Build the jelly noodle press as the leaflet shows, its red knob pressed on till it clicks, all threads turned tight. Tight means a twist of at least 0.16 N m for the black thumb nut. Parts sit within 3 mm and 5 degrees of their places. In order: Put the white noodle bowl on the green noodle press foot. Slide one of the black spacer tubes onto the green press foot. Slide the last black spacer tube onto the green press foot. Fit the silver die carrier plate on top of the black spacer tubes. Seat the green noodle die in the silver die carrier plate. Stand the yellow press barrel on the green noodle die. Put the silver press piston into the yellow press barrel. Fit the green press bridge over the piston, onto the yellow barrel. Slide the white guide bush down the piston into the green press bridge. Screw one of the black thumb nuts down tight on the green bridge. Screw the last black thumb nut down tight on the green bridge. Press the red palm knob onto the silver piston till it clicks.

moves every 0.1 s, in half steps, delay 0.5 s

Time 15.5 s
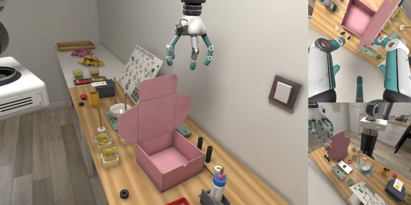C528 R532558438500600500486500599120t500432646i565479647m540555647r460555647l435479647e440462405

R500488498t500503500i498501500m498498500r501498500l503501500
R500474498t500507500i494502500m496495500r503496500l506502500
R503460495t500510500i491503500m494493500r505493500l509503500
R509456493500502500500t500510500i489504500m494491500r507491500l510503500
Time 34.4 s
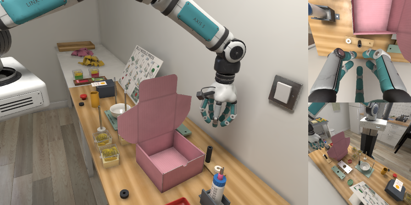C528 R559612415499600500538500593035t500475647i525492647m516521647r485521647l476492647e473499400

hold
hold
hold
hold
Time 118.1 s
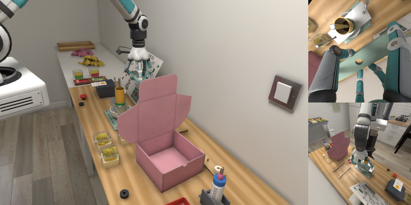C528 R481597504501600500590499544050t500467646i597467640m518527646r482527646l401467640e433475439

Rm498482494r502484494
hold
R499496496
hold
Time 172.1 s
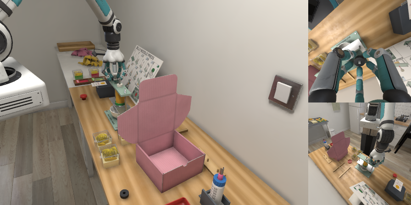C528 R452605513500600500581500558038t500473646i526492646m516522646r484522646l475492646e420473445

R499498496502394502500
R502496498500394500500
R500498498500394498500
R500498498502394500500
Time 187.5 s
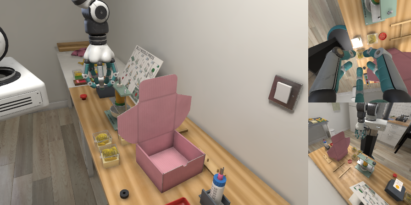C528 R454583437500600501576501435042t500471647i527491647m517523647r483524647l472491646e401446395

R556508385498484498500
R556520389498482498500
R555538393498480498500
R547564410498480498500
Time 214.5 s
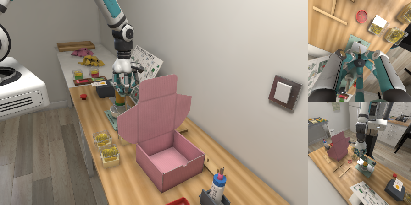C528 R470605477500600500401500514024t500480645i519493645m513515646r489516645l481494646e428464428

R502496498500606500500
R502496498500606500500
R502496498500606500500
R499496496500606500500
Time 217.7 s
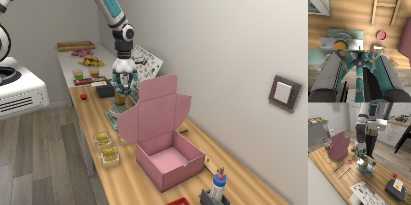C528 R470605477500600500460500408027t500479645i520494646m513517646r487517646l479493647e428464428

R499498496500394500500t500498500i502499500m501502500r499502500l497499500
R499498496502394500500t500498501i502499501m501503500r499502501
R499498496502394500500t500498501i502499501
R499498496500394500500t500498501
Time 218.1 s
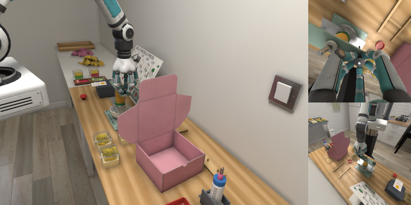C528 R470605477500600500514500401030t500477645i522493646m514518646r486518646l478493646e428464428

R500498498500394500500
R502498498500394500500i501500500
R502498498502394500500
R499498496502394500500
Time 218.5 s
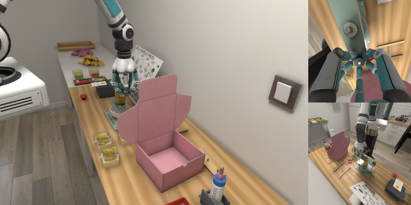C528 R470605477500600500580501440036t500474646i524492646m515521646r485521646l475492646e428464428

R499498496500394500500
R500498498500394500500
R500500498500394500500
R500500498500394500500
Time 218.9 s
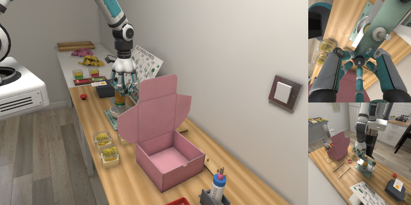C528 R470605477500600500599500515038t500473646i525492646m516522646r484521646l474492646e428464428

R500498498502392500500
R499498496502392500500
R499498496500394500500
R500498498500394498500
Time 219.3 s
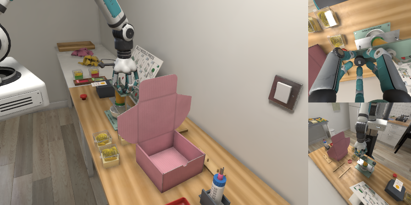C528 R470605477499600500558500581038t500473646i526492646m516522646r484521646l474492646e428464428

R500498498502394500500
R499498496502394500500
R501498496500394500500
R502498498500394500500
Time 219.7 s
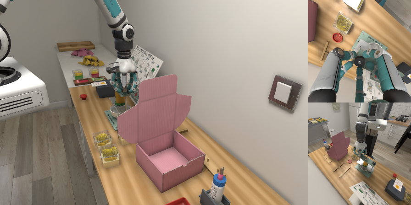C528 R470605477499600500482500598038t500473646i526492646m516522646r484521646l474492646e428464428

R500498498502394500500
R499498496502394500500
R499498496500394498500
R500498498500402498500
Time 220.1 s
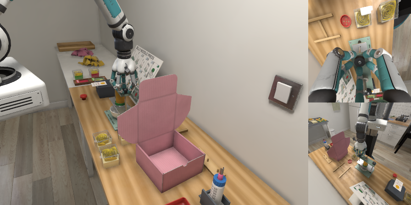C528 R470605477500600500418499557038t500473646i526492646m516522646r484521646l474492646e428464428

R500498498502438500500
hold
R499498496500496500500
hold
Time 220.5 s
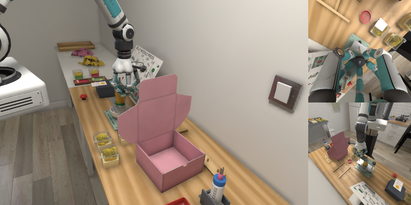C528 R470605477500600500404500471038t500473646i526492646m516522646r484521646l474492646e428464428

hold
R502498498500502500500t500501500i499500500m500499500r500499500l501501500
R502500498500504500500t500505500i496501500m498497500r502497500l504502500
R499500496500506500500
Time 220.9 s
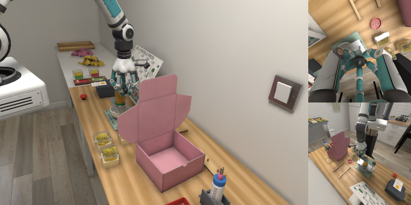C528 R470605477500600500416500446038t500473646i526492646m516522646r484521646l474492646e428464428

R499500496500512500500t500505500i496501500m497497500r503497500l505501500
R500498498500524500500t500504500i496502500m497497500r503497500l505501500
R500498498500538500500i496501500m497497500r502497500
R500498498500566500500t500501499i498501499m499498499r501498499l503501498
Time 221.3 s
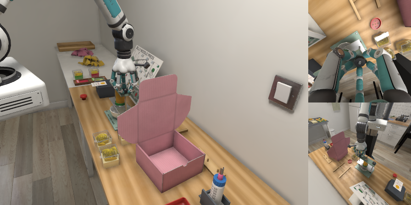C528 R470605477500600500416500446037t500473646i525492646m516522646r484521646l475492646e428464428

R499498496500592500500t500504498i494502497m496495497r503495497l507502496
R499498496500604500500t500507496i491504495m493492495r506492495l510503494
R500498498500606500500i490504494m493492494l511503494
R500498498500606500500m493493495
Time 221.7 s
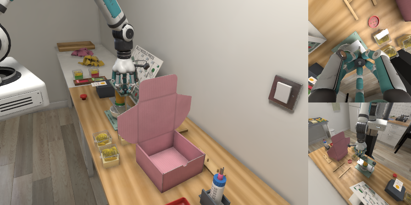C528 R470605477500600500409500458027t500479647i521493646m513518646r487518646l479493647e428464428

R500496498502606500500i491503495
R500496498502606500500l510503495
R500496498500606500500
R500496498500606502500
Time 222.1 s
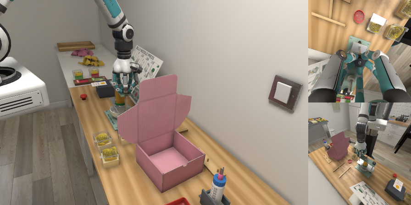C528 R470605477500600500403500524024t500480646i519493646m513516646r488516646l481494646e428464428

R500496498500606502500
R500496498500606500500
R500496498500606500500
R500496498500606500500
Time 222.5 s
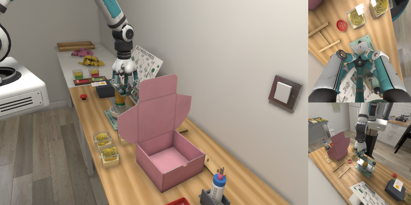C528 R470606477500600500458500591024t500481646i519493645m513516645r489516646l481494646e428464428

R502496498500606500500
R502496498500606500500m492494495r505492495
R502496498500606502500
R502496498500606502500
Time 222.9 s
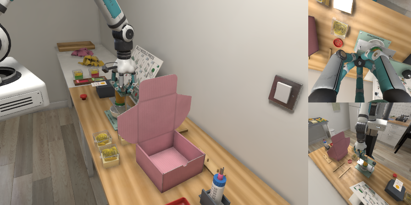C528 R470606477500600500525500597024t500481646i519493645m513516645r489516645l481494646e428464428

R502496498500606500500
R500496498500606500500
R500496498500606500500
R502496498500606500500
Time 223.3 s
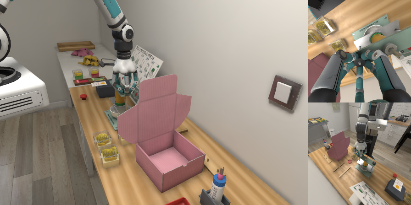C528 R470606477500600500587500550024t500480646i519493645m513516645r489516645l481494646e428464428

R502496498500606500500
R502496498500606500500
R502496498500606500500
R502496498500606500500
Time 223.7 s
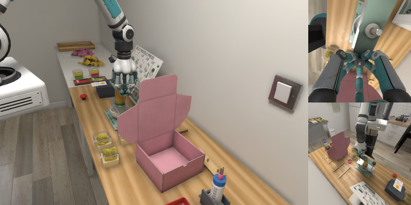C528 R470606477499600500596501473024t500480646i519493645m512516645r488516645l481493646e428464428

R502496498500606500500
R500496498500606500500
R500496498500598500500
R500496498500562500500
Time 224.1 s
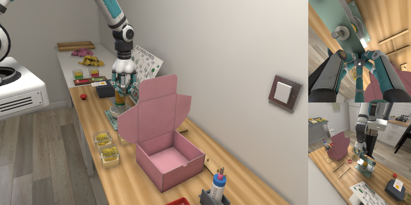C528 R470606477499600500549501413024t500480646i519493645m512516645r488516645l481493646e428464428

Rt500507497i492502496l510503495
R499496496500504500500
hold
hold
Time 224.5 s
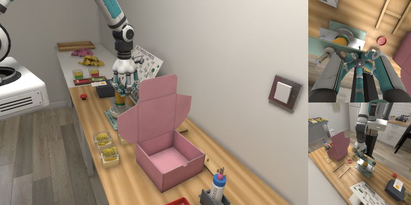C528 R470606477499600501473500404024t500481646i519494645m512517645r488516645l481494646e428464428

hold
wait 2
R499494496
hold
hold
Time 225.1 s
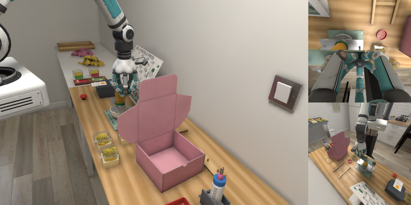C528 R470606477499600500455500410024t500481646i519494645m512517645r488516645l481494646e428464428

R499494496500496500500t500503498i496501498m496497498r503496498l505502498
R499494496500490500500t500501500i499500500m500499500r501500500l501500500
R499494496500478500500t500499500i501500500m500501500r500501500l499500500
R499494496500462500500m501501500r500501500
R499496496500434500500t500499499i501500499r500501499l499500499
R500498498500408500500i501499499m501501499r499501499l499500499
R500500498502396500500t500496500i503498500m502503500r498504500l496499500
R499500496502394500500t500496500r498504500
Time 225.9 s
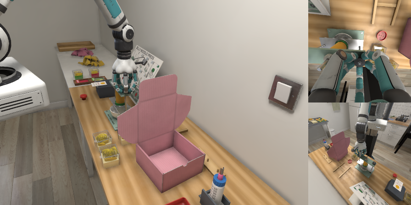C528 R470606477499600500460500408026t500480646i520493646m513517646r487516646l480493647e428464428

R501498496502394500500t500497500i502499500r499502500
R502498498500394500500t500498500i502500500r499501500
R500498498500394500500i502500501m501501501r499501501l499500501
R500498498502394500500t500498501m501501501l499500500
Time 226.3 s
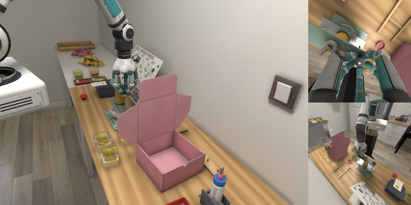C528 R470605477499600500514500401029t500478646i521493645m513518645r487518645l479493646e428464428

R499498496502394500500
R499498496500394500500m501501500l499500500
R500498498500394500500
R500498498502394500500
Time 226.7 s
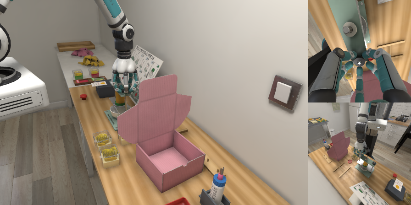C528 R470605477499600500580500441035t500474646i524492645m515521646r485521645l475492646e428464428

R499498496502394500500
R501498496500394498500
R502498498500394498500
R500498498500394500500
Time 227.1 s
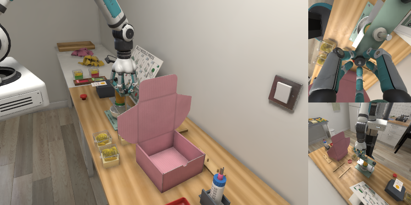C528 R470605477499600500599501516038t500473647i526492647m516522646r484522646l474492646e428464428

R500498498500396500500
R499498496502396500500
R499498496502394500500
R499498496500394500500
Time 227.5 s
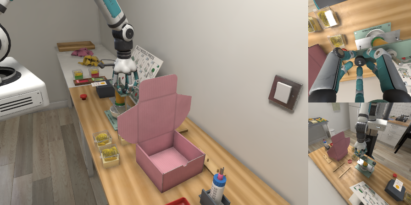C528 R470605477500600500558500581039t500473647i526492647m516522646r484522646l474492647e428464428

R500498498500394500500
R500498498500394500500
R500498498500394500500
R500498498502400500500
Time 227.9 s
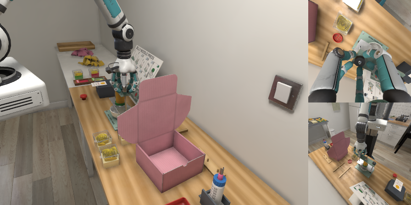C528 R470605477500600501484499599039t500473647i526492647m516522646r484522646l474492647e428464428

R499498496502438500500
R501498496500478500500
hold
hold
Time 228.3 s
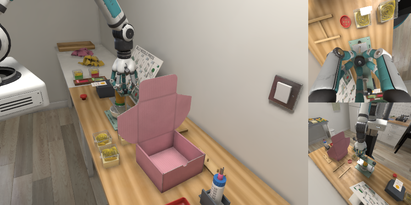C528 R470605477499600500418500558039t500473647i526492647m516522646r484522646l474492647e428464428

hold
hold
R500500498
hold
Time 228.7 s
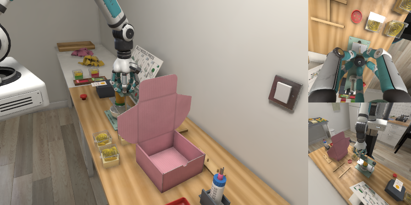C528 R470605477499600500403499523039t500473647i526492647m516522646r484522646l474492647e428464428

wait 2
Rt500504500i497501500m498498500r502498500l503501500
R499500496500502500500t500506500i495501500m497497500r503496500l505501500
R499500496500506500500
R500500498500512500500t500505500i495501500m498496500r503496500l505501500
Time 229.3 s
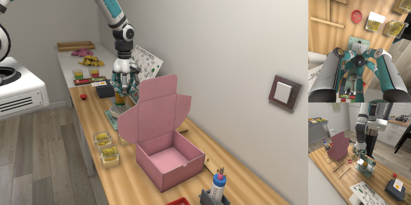C528 R470605477499600500403499523039t500473647i526492647m516522646r484522646l474492647e428464428

R500498498500524500500i496501500m498496500r502497500l504501500
R500498498500538500500t500502499i498501499m500499499r501499499l502501499
R499498496500566500500t500504497i494503496m497496497r503495497l506502497
R499498496500592500500t500507496i491504494m494494495r505493495l509502495
R499498496500602500500i490504495m494493496r505492496l510502495
R500496498500604500500t500507497i490504495m493493496r506492495l511502494
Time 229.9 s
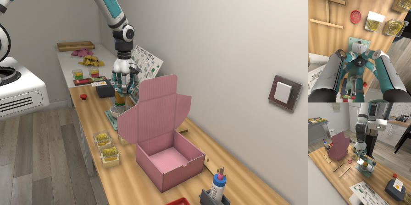C528 R470606477499600500404499528029t500479647i521493647m514519646r487518646l479493647e428464428

R500496498500606500500t500508496i489504494m493492495r506491494l512503493
R500496498500606500500l512503494
R500496498500606500500i488504494
R500496498500606500500r506491495
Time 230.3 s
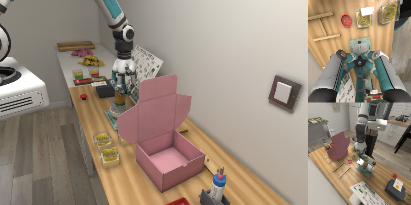C528 R470606477499600500427500568025t500480646i520493646m513517645r488517646l480494646e428464428

R500496498500606500500
R500496498500606500500
R500496498500606500500
R500496498500606500500
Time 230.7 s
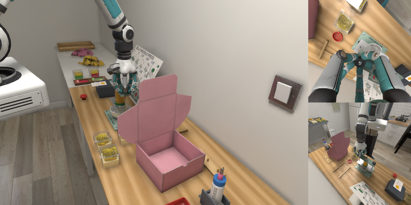C528 R470606477500600500497500600024t500481646i519493646m513516645r489516645l481494646e428464428

R500496498500606500500
R500496498500606500500
R500496498500606500500
R502496498502606500500t500507497i491505495m491495496r504491496l511500495
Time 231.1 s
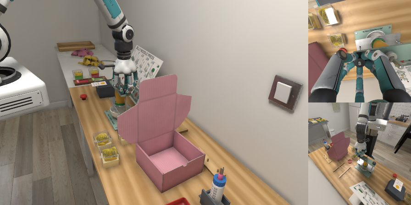C528 R470606477500600500569500573024t500481646i519493646m513516645r489516645l481494646e428464428

R502496498502606500500t500508496i490507494m489495495r503489495l512499494
R502496498500602500500i492508495m487496495r501487495
R500498498500578500500i493510495m491496496r498486495l513496494
R500498498500552500500i494513496r496485495l514494494
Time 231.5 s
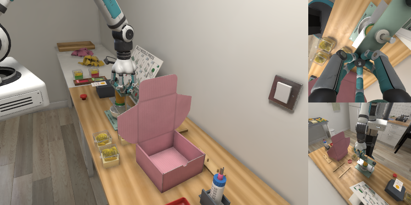C528 R470606477500600500600500502024t500481646i519493646m514516645r489517645l481495646e428464428

R499496496500540500500i495514495r495484494l515492493
R499496496500538500500t500509495i496516495r494483494l515490493
R500498498500538500500
R502498498500542500500t500508496i495517495m486498495l514492494
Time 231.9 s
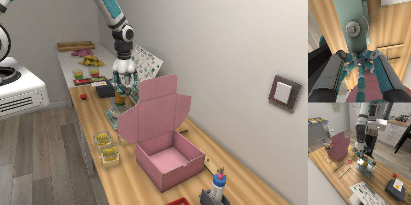C528 R470606477500600500574500432023t500480646i516489645m512515645r494519645l480497645e428464428

R501498494500566500500i494511495l510502496
R499498494500588500500i493505496l510504495
R497498496500578502500
R500500498500552500500i491500496m493495496r504488495l513502494
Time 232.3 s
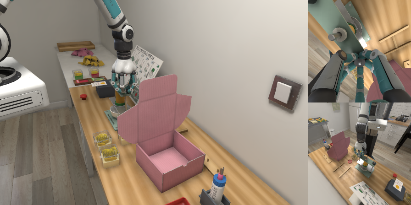C528 R470606477500600500548500412024t500481646i516488645m515514645r489516645l481497645e428464428

R502500498500540500500i490500496r506492496
R500500498500538500500
R499500496500536500500m488497495r506490494
R499500496500534500500
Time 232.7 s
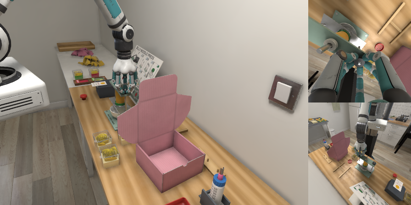C528 R470606477500600500504500400023t500480646i520500645m510517645r487515645l481491645e428464428

R499500496500522500500
hold
R501500496i490505494m494493496r502488494l509502495
hold
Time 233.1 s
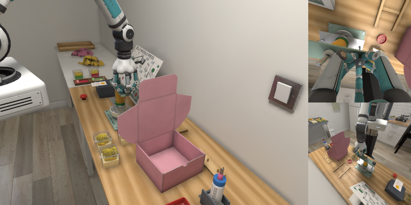C528 R470606477499600500470500405024t500481646i519496645m514515645r487515645l482492645e428464428

Ri489505494m497492496r501487495
hold
Rt500509495m497491496r500487495l508503495
hold
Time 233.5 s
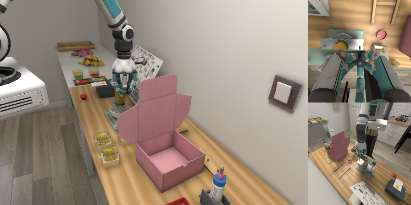C528 R470606478499600500456500410024t500480646i519493646m509518645r490516645l483493645e428464428

Ri489506494m498491496l508503496
Rt500508497i491505496m498492497r502491496l507502497
R503500495500498500500t500503499i497502499m499497499r500496499l503501499
R503500495500492500500t500499500i501500500m500501500r499500500l500500499
R503502495502480500500r499500500l499500500
R503502495502464500500m501501500r499500500
R503500495500436498500t500499500i501499500r500501500l500500499
R501500496500408498500t500497500i503499500m503502500r500502499l498500499
R499500496500394500500t500496500i504499500m503503500r499503499l497501499
R499498496500394500500i503499500m502502500r499503499l497502499
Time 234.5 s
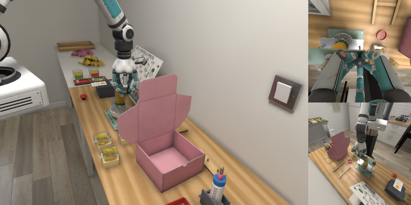C528 R470606477499600500460500409026t500479646i520493646m509519645r489517646l482493645e428464428

R501498496502424500500r499502500
R499498496500466500500m499499500l499500500
Rl501500500
Rt500499500i501500500m501499500l500500501
